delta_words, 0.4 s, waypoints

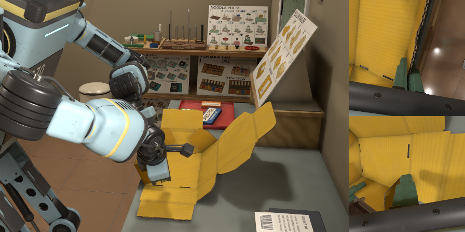R -20 557 1006, 21 80 56, 17 54 -83, 0. L -72 576 1206, 37 90 -24, -91 40 10, 2. Base. Camera 610, 0 36 93, 100 -1 0

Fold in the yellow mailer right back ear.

R right 62 down 6 near 57 tipnear 13 cw 7 tipleft 2 open 1 L right 0 tipaway 0 close 2 B500500500
